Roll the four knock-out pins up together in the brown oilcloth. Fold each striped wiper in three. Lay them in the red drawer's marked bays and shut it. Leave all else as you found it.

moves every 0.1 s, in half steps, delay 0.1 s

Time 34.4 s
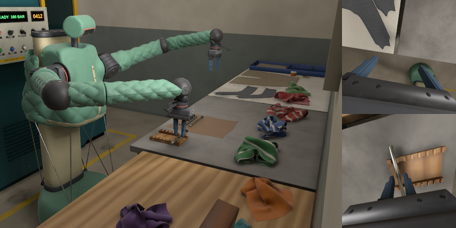C519 R512641590500600500410500544024e394582543 L573602783500600500450500413110e484573870

hold
hold
R498498501500500500494
hold
hold
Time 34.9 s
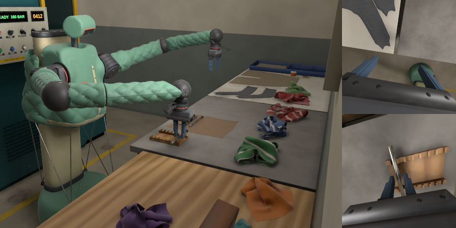C519 R512642590500600500410500544023e394583543 L573602783500600500450500413110e484573870

R496498499500500500494
hold
R498496499500500500496
hold
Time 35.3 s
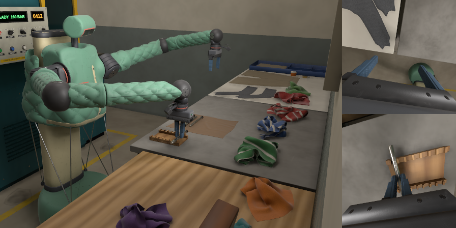C519 R512642590500600500410500544011e394583543 L573602783500600500450500413110e484573870

R498496501500500500496
hold
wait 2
R498476499499504498500
R498456501499510498500
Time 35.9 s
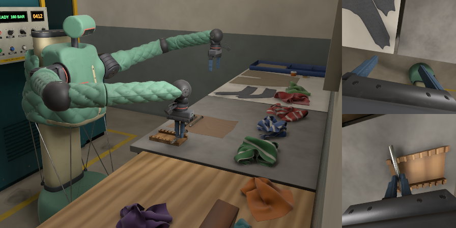C519 R512642590499600500410500544011e394582543 L573602783500600500450500413110e484573870

R500448508500520500500
R505458515500526500500
R508470519500532500500
R508484519502536499500
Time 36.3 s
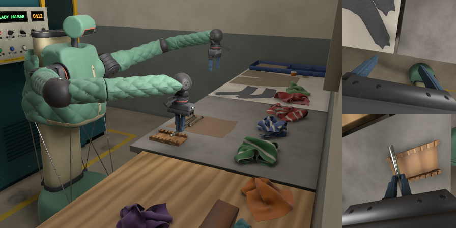C519 R513634592500600499418500557011e396578545 L573602784500600500450500413110e484573870

R506492519502538499500
R506494521500536500500
R510494524500536500500e528492516
R510496524499536498500
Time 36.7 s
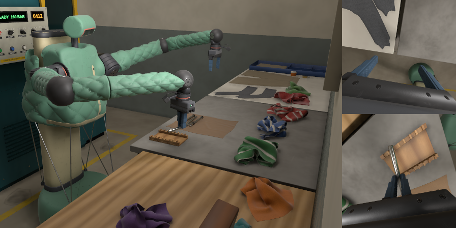C519 R515633596499600500436500577011e399577546 L573602783500600500450500413110e484573870

R509494522499536498500
R507496523500536500500
R509496522500536500500
R509496522500538500500
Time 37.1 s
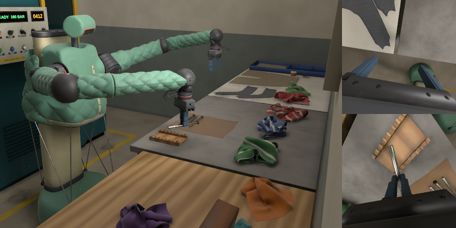C519 R518632601500600500458500591011e403575549 L573602783500600500450500413110e484573870

R508494520500536500500
R507494523500536500500
R507496523500536500500
R509496522500536500500
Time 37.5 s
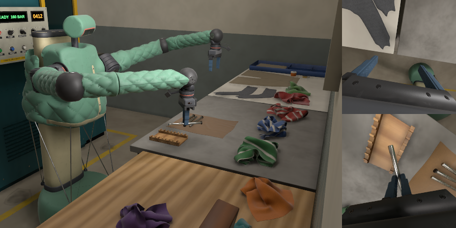C519 R520632606500600500484500599011e406574551 L573602783500600500450500413110e484573870

R509496522499538498500
R509494522499538498500
R508494525500536500500e527496519
R508494525502536499500e529496520
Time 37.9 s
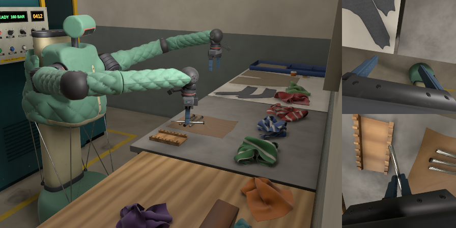C519 R522632610500600500510500599011e410573553 L573602783500600500450500413110e484573870

R509496522500538500500e527494521
R508496520500538500500
R509496522500536500500
R507496523500536500500
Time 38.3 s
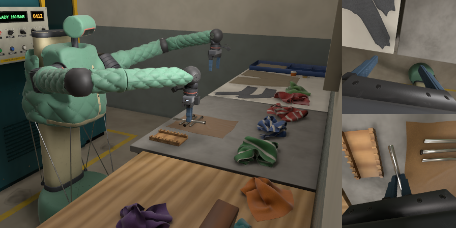C519 R525632615500600500536500593011e413571556 L573602783500600500450500413110e484573870

R508498525500538500500
R509498522499534498500
R505498515499522498500
hold
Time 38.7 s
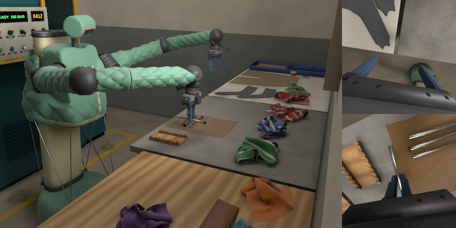C519 R527632620500600500556500583011e415571558 L573602783500600500450500413110e484573870

hold
hold
R503498510500514500500
R508500519500530500500
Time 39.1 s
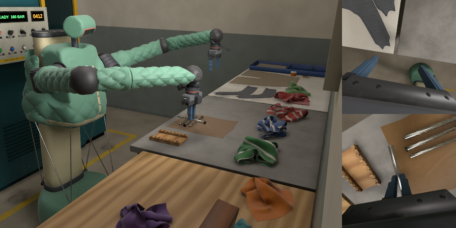C519 R527632620500600500560500580011e416570559 L573602783500600500450500413110e484573870

R510500524500536500500
R510500524500536500500
R508500525500536500500
R508502525502536499500
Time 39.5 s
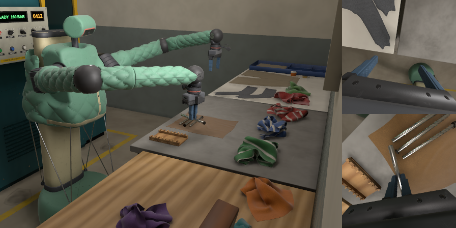C519 R530633625500600500578501562011e420570562 L573602784500600500450500413110e484573870

R510502524502536499500
R510502524500536500500
R510500524500536500500
R510500524499538498500e527496525
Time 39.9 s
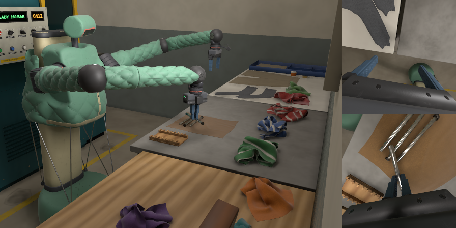C519 R532634630500600500590500543011e423569565 L573602783500600500450500413110e484573870

R510502524499538498500
R510502524500536500500
R509502522500536500500
R510500524500536500500
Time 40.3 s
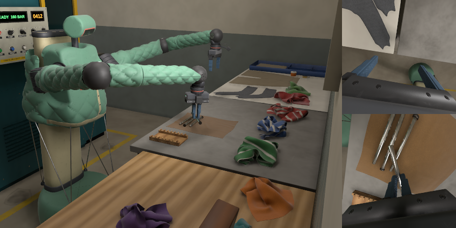C519 R535635636500600500599500514011e427568569 L573602784500600500450500413110e484573870

R508500525500536500500
R507500523500536500500
R510502524500538500500
R510502524500536500500
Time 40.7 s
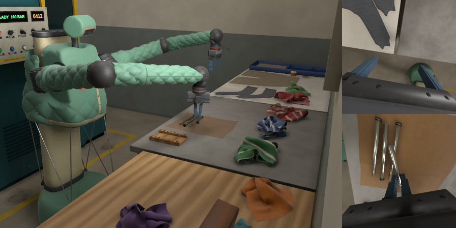C519 R536636640500600500600500491011e430567572 L573602783500600500450500413110e484573870

R509502522499536498500
R508502520499536498500
R506508521500532500500
R505516517502526499500
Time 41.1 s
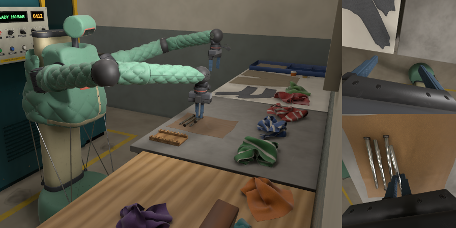C519 R539638645500600500594500465011e433566576 L573602783500600500450500413110e484573870

R504528511502516499500
R501534504
R498532501500502500500
R496522501
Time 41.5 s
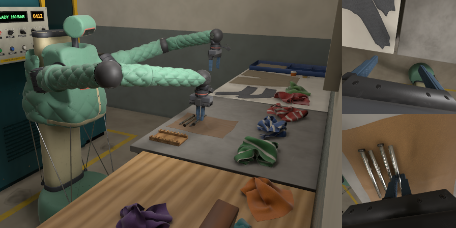C519 R540643648500600500589500453011e436569577 L573602783500600500450500413110e484573870

R496508501
hold
hold
hold
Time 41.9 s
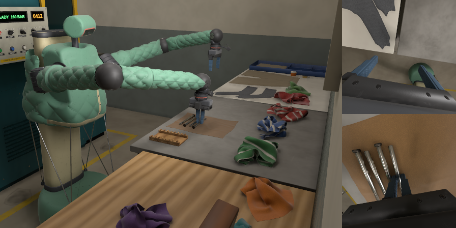C519 R540647648500600500588500453011e436570577 L573602784500600500450500413110e484573870

R498498501500500500510
R498498501500500500504
hold
hold
R498496499
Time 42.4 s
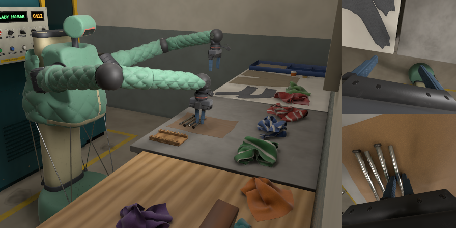C519 R540647648500600500588500453015e436571578 L573602783500600500450500413110e484573870

hold
hold
R498478499
R496462501500500500526
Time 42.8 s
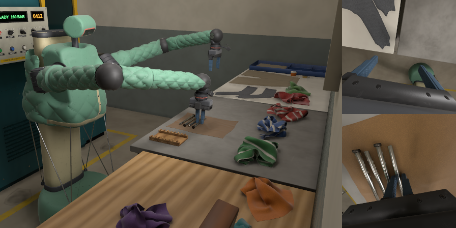C519 R540647648500600500588500453015e436571577 L573602783500600500450500413110e484573870

R489460505
R480474510500500500540
R475484514500500500540
R474488516500500500540
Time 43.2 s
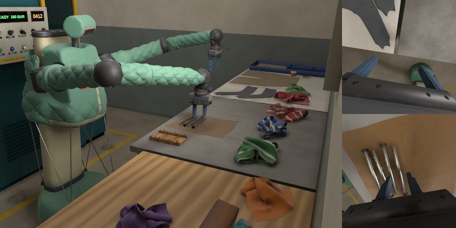C519 R538640649500600500588500453062e435567577 L573602784500600500450500413110e484573870

R473488515500500500528e501494504
R473488515500500500519
R478490511
R484496509
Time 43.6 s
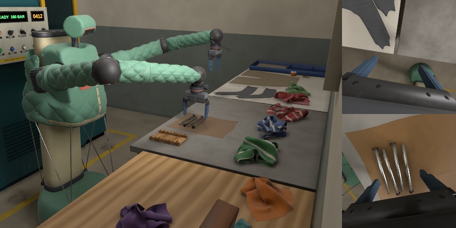C519 R533638653500600500588500453110e433564576 L573602783500600500450500413110e484573870

hold
hold
R498496499
hold
hold
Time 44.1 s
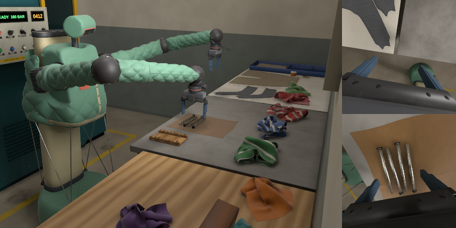C519 R532638653499600500588500453110e433564576 L573602783500600500450500413110e484573870

hold
R498514501
R500530500
R500538500
R501534498
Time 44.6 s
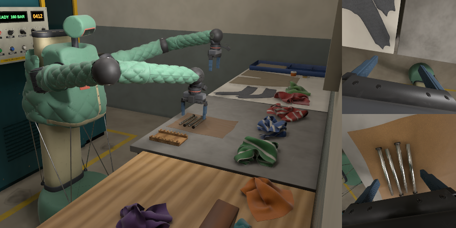C519 R532643653499600500588501453110e434567576 L573602784500600500450500413110e484573870

R499520498
hold
hold
R498496499499500498494
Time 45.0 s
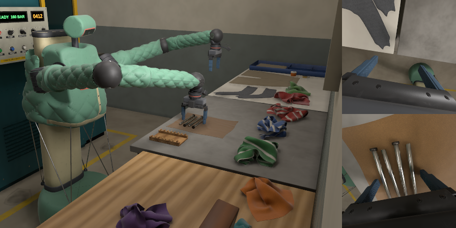C519 R533647653499600500588500453110e434568576 L573602783500600500450500413110e484573870

hold
R499496498
R501498498500500500494
hold
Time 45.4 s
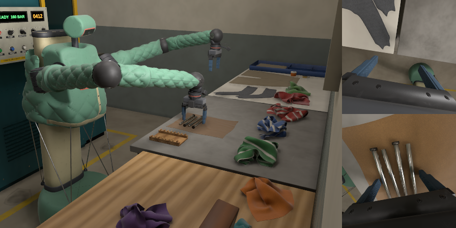C519 R533646653500600500588500453098e434568576 L573602783500600500450500413110e484573870

R499498498500500500494
R499496498
R499496498500500500494
R499496498
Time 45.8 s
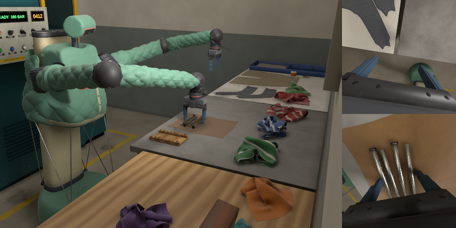C519 R533647653500600500588500453086e434568576 L573602783500600500450500413110e484573870

R499496498502500499494
R500496500
R499498498500500500494
R499498498
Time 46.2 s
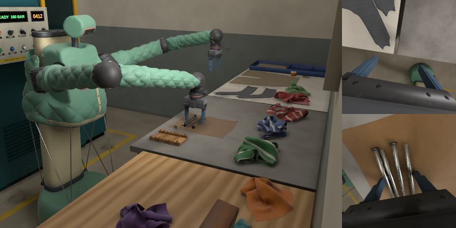C519 R534646653500600500588500453074e435569576 L573602783500600500450500413110e484573870

R499496498500500500494
R499496498
R499498498500500500494
R501498498
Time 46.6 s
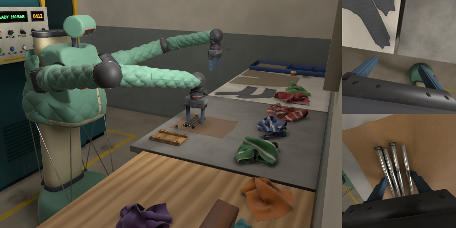C519 R534646652500600500588500453068e435569576 L573602783500600500450500413110e484573870

R500496500500500500494
R500496500
R498496499499500498494
R498498499
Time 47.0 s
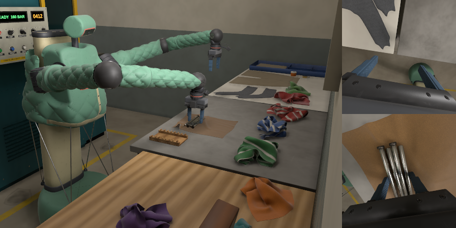C519 R535647652499600500588501453056e435569577 L573602783500600500450500413110e484573870

R498498499500500500497
hold
hold
hold
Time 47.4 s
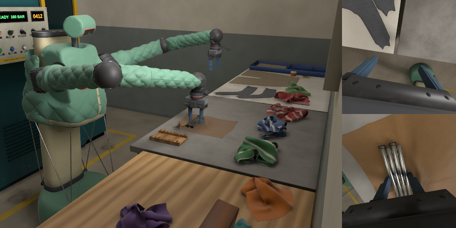C519 R535647652500600500588500453048e435569577 L573602783500600500450500413110e484573870

hold
hold
hold
R498494499500500500505
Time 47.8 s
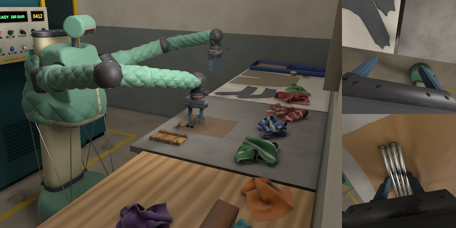C519 R535647652500600500588500453048e435569577 L573602783500600500450500413110e484573870

R498492499
R498492501
hold
hold
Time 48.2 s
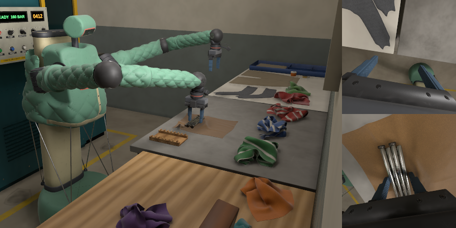C519 R535646652499600500588500453053e435568577 L573602783500600500450500413110e484573870

hold
hold
hold
R498494499 L490502482500508500497
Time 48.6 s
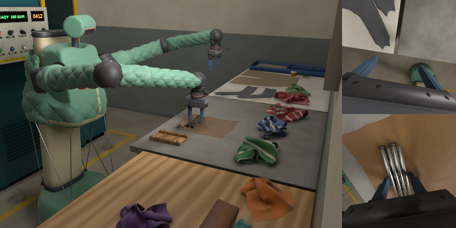C519 R535646652499600500588500453053e435568577 L573602783500600500450500413110e484573870

L480506462500516500491
R498492499 L471512440500524500500
R498490499 L467516426500528500495
R498488499 L465520421500532500500
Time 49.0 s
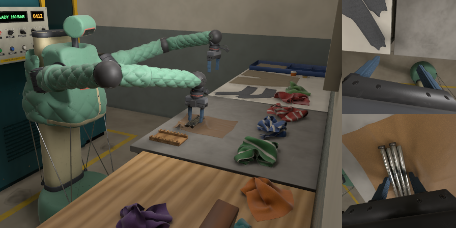C519 R535645652499600500588500453053e435568577 L570604777500600500441500419101e486572868

R498488501 L463520419500534500494
R496490501 L463520419500534500500
R496490501 L463518421500532500494
R498490499 L463518421498532499500
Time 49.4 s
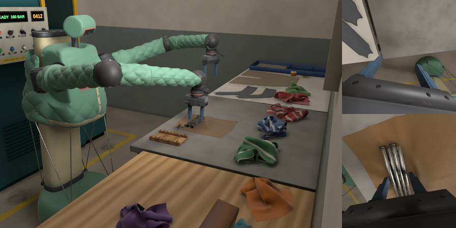C519 R535644652499600500588500453053e435567577 L562609758500600501422500437084e492567861

R498488499 L463518419498532499495
R498488499 L462520418498534501500
R498490499 L463518419500534500494e538474446
R498490499 L463520419500532500500e537474445
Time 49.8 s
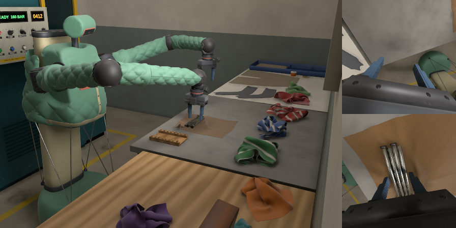C519 R535642652499600500588500453053e434566577 L555614742500600500410500457073e498563853

R496490499 L463518419500532500494e537474443
R493492498 L463520421498532501500e537480438
R493492498 L465518421498532501495e537482438
R493492496 L465520419498532501500e538484434
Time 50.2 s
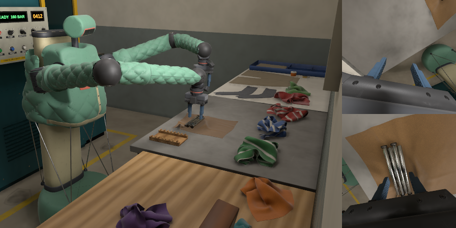C519 R534641652499600500588500453053e434566576 L548619725500600500402500479062e504558842

R493492496499500498495 L463520419500532500492e539484429
R485492492 L464524423500532500500e537488430
R476490489500498500494 L466528423499530498491e536490428
R466494483 L467532426498528499500e536498426
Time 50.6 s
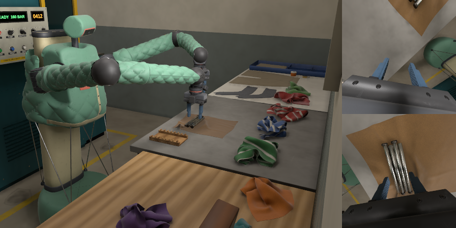C519 R533640651500600500588500453053e433565575 L542623711500600501400500500054e509555832

R458496478500498500494 L466534425498530501491e537502424
R452498473500498500500 L469536426500530500500e537504422
R448498474502496499494 L468538424500528500491e535506418
R450498474 L469536426500528500500e532508421
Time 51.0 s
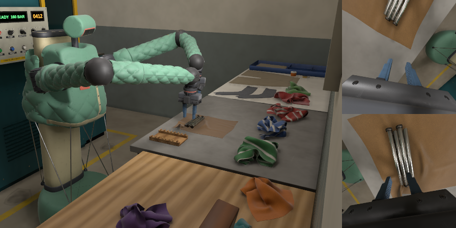C519 R525639647500600500589500454041e426564569 L535631695500600500402500521036e516554818

R453498475500498500494 L468534430498526501497e529510424
R461498481 L474526443498522501500
R473498487500498500495 L482516464499514498500
R486496496 L490508482499508498500
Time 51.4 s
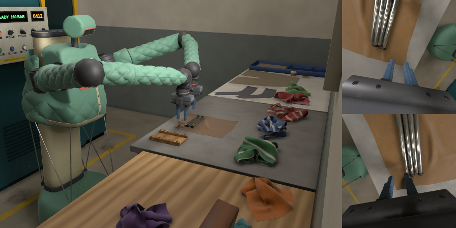C519 R516640642500600500590500456029e419564563 L530638681500600500407500538024e520554805

hold
hold
hold
hold
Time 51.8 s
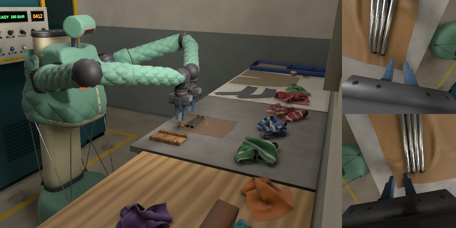C519 R514640641500600500590500457024e418564562 L529640679500600500409500541024e521555802

hold
L496494499
L496492499
hold
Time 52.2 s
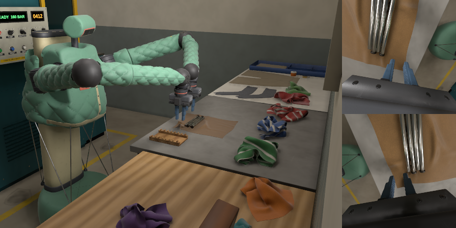C519 R514640641500600500590500456024e418564562 L528639679500600500409500541024e521555802

hold
hold
R496510499500496500500 L492512502500494500500
R494522502500492500500 L489524504500488500500
R492530502500490500500 L485534507501484502500
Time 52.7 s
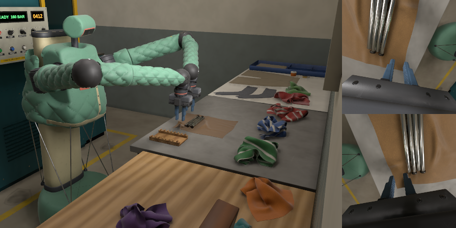C519 R514641641500600500591500458024e418564562 L528641679500600500408500539024e521555802

R492526502500492500500 L487528506500486500500e507512488
R492518500 L491518505500490500500
R494504500500498500500
hold
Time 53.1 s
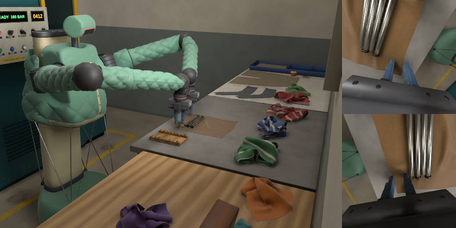C519 R513646642500600500593500463024e418567561 L526646680500600500405500531024e522557802

R498496501
L498498499
hold
R498498499 L498498499
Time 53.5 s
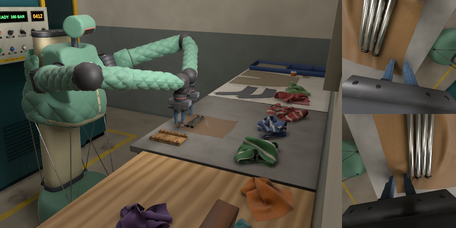C519 R513646642500600500593500463024e418567561 L526647680500600500405500531024e522557802

L498498499
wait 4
R498500501 L498500499
R498502501 L498502499
R498504499 L498504501
R498502499 L498502501
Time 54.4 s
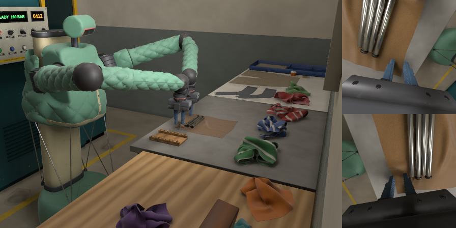C519 R513647642500600500593500463024e419568561 L526647680500600500405500531024e522557802

R498502499 L496502501
R498502501 L496502499500500500497
R498504501500500500497
hold
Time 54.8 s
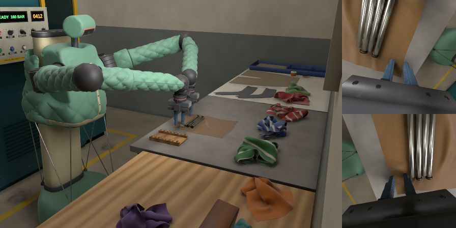C519 R513648642500600500593500463024e419568561 L526648680500600500405500531022e522557802

R498504499
hold
hold
R498502499500500500497 L498502501500500500497
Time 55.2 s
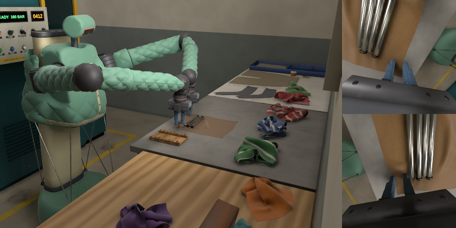C519 R513648642500600500593500463021e419568561 L526648680500600500405500531021e522557802

hold
hold
L498500501
R498502499500500500496 L498500501500500500496
